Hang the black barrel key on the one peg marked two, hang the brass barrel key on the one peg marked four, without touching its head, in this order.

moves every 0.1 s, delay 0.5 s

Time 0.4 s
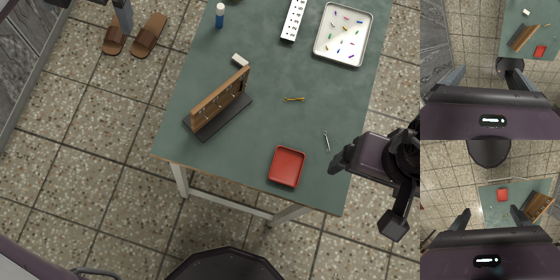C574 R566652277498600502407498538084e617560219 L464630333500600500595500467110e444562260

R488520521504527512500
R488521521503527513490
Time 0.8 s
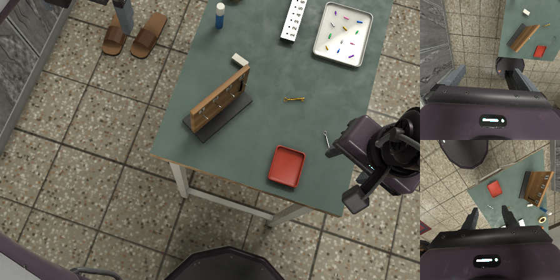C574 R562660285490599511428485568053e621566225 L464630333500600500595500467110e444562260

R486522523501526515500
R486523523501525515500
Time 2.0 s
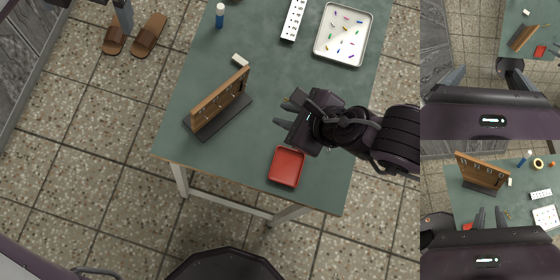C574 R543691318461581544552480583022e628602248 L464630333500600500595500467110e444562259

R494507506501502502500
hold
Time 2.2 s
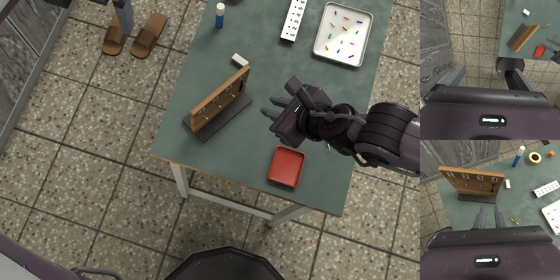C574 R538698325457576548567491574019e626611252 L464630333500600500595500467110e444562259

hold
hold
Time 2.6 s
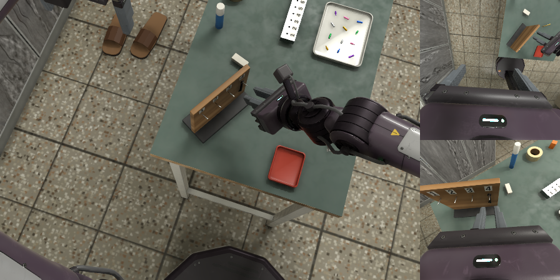C574 R531707334454572552575500566019e619624257 L464630333500600499595500467110e444562259

hold
R501498498
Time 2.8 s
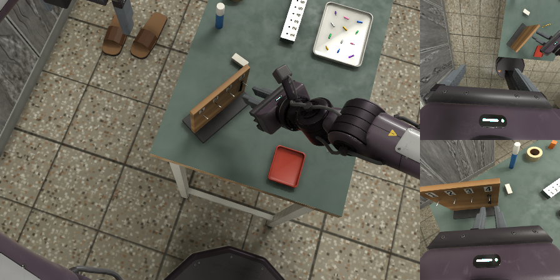C574 R531707334454572553576500565019e619625257 L464630333500600500595500467110e444562259

R501498497
hold
hold
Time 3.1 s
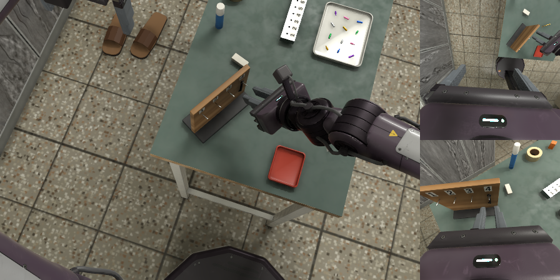C574 R531707334454572553576500565019e619625257 L464630333500600500595500467110e444562259

R500500500
R497502503500499500500
R495505505
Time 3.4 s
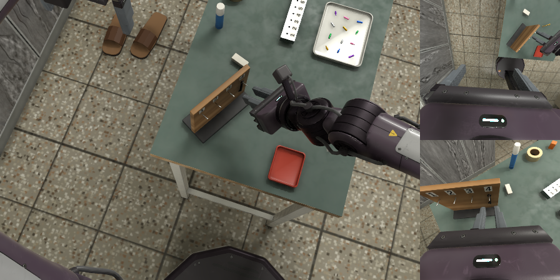C574 R531707334454572552576500565019e619625257 L464630333500600499595500467110e444562259

R494507507
R494507507501499500500
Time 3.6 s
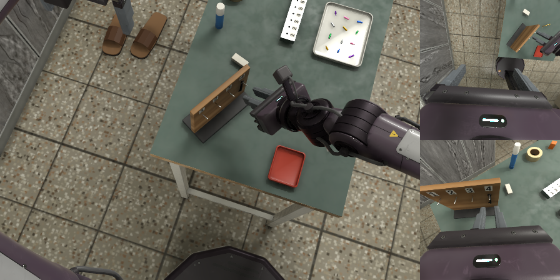C574 R531707334454572553576500565019e619624257 L464630333500600500595500467110e444562259

R495506505
R496504503500500500500
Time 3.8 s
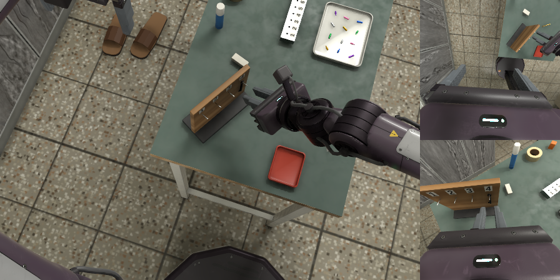C574 R531707334454572553576500565019e619625257 L464630333500600500595500467110e444562259

R498501501
hold
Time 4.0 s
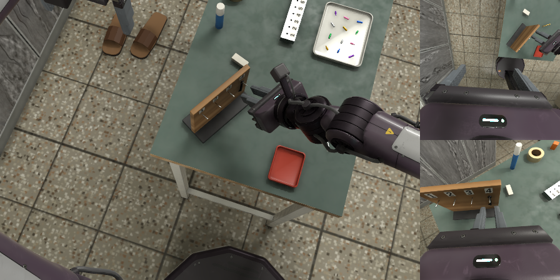C574 R530708335454572552575500566019e617626258 L464630333500600500595500467110e444562259

R501499499
R501499499500500500493
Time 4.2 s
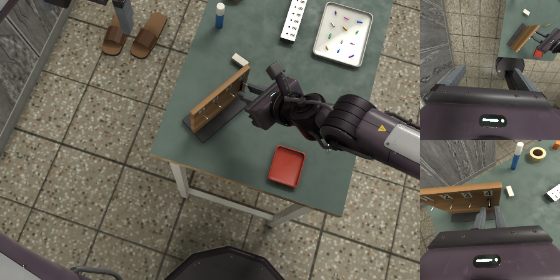C574 R528710337454572552575500567019e615627259 L464630333500600500595500467110e444562259

hold
hold
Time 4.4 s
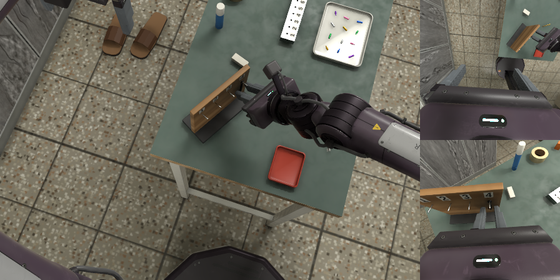C574 R527712338454572552574500567019e613628259 L464630333500600499595500467110e444562259

hold
R500499498501500500494
hold
R501499499500500500497
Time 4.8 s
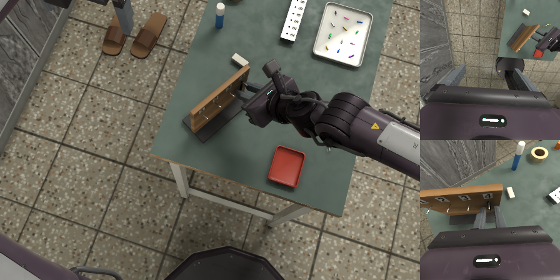C574 R527712339454572552575500567019e613628259 L464630333500600500595500467110e444562259

R501499499
hold
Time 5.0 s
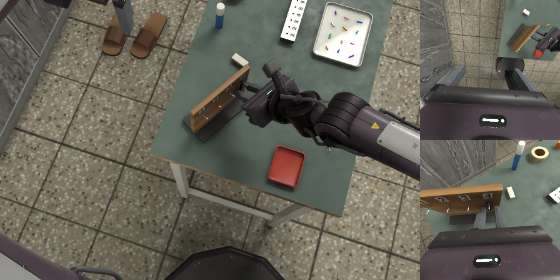C574 R527712339454572552575500567015e613628259 L464630333500600500595500467110e444562259

hold
R501499498500500500497
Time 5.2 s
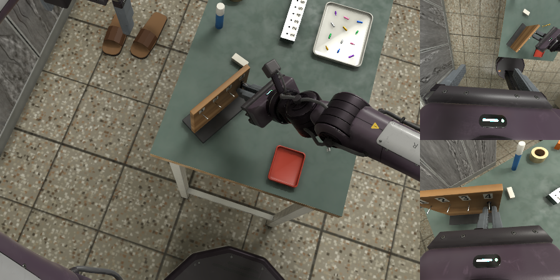C574 R527712339454572552575500567008e613628259 L464630333500600500595500467110e444562259

hold
hold
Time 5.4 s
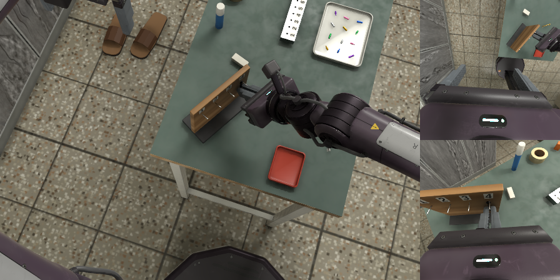C574 R527711339454572552575500567004e613628259 L464630333500600500595500467110e444562259

R500499499500500501504
hold
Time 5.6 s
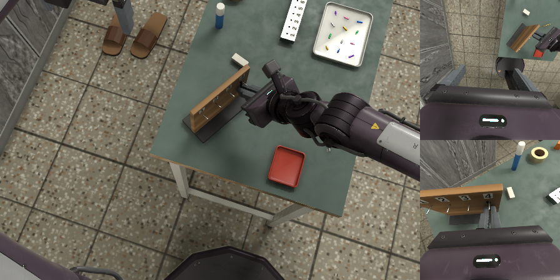C574 R527712339454572552575500567004e613628259 L464630333500600500595500467110e444562259

hold
hold
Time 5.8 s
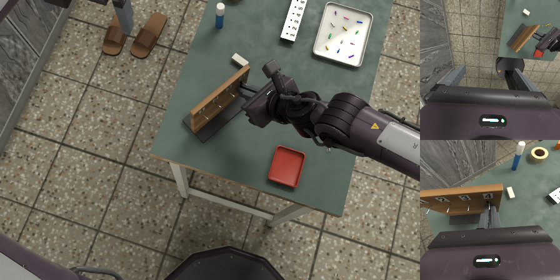C574 R527712339454572552575500567004e613628259 L464630333500600499595500467110e444562259

hold
hold
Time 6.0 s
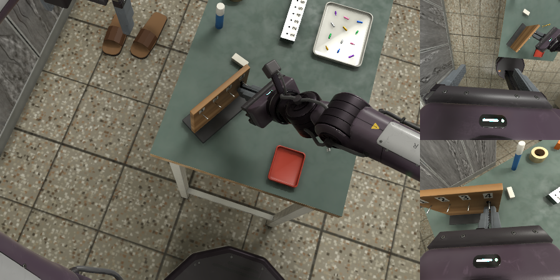C574 R527712339454572552575500567004e613628259 L464630333500600499595500467110e444562259

hold
R503497497
R506495495e502494500
R508494492e506493498
R508495490
R508495488
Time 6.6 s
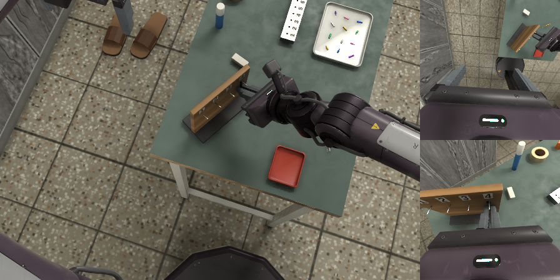C574 R527712339453572552575501567004e613628259 L464630333500600500595500467110e444562259

R506494485499500499500
R497494477497500497500
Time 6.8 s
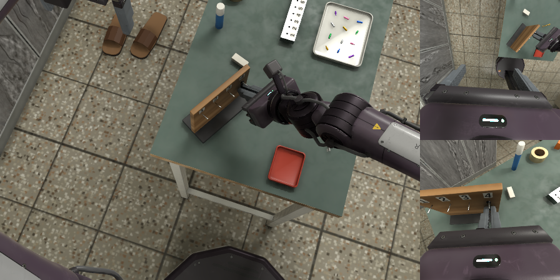C574 R528711338453572552575501567004e613628259 L464630333500600499595500467110e444562259

R486495470495500495500
R476498470494500495500
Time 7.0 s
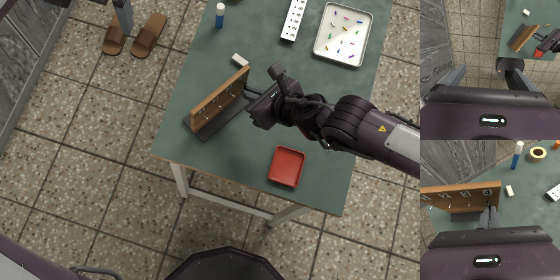C574 R530710337453572552575501567004e615626258 L464630333500600499595500467110e444562259

R472501476495500495500
R478502486496500496500
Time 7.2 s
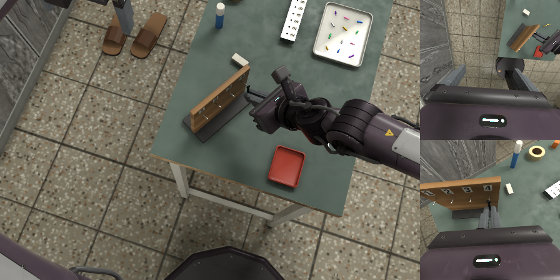C574 R531709335453571552575500567004e618625257 L464630333500600500595500467110e444562259

R487501495
R495501499
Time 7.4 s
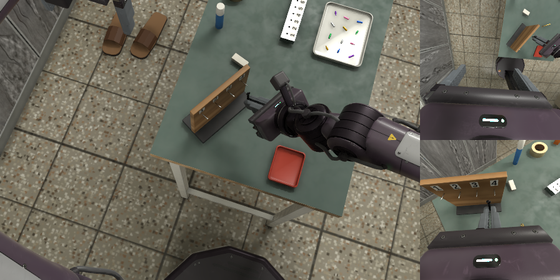C574 R530708329455574550575500566004e619623257 L464630333500600499595500467110e444562259

R499500500
hold
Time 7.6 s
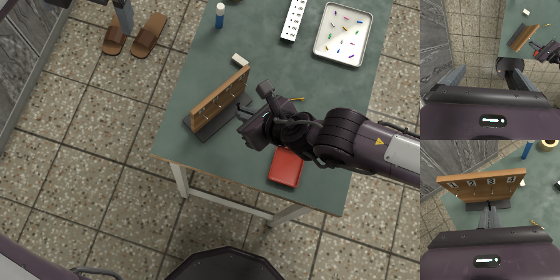C574 R524708323458578546575500566004e616622258 L464630333500600500595500467110e444562259

R500499499 L500499498
R499500499
